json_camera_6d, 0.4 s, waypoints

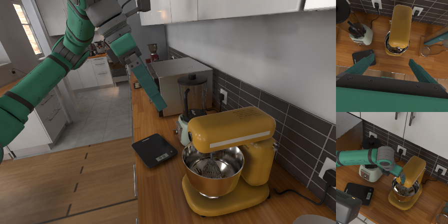R -32 -48 467, 46 74 48, 21 44 -87, 128. Camera 581, -10 -88 -47
{"arm": {"position": [-0.032, -0.048, 0.467], "rotation": [0.861, -0.506, -0.048, 0.209, 0.438, -0.875], "gripper": 0.128}}

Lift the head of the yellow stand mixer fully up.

{"arm": {"position": [0.048, -0.030, 0.472], "rotation": [0.548, -0.792, -0.269, 0.204, 0.439, -0.875], "gripper": 0.128}}
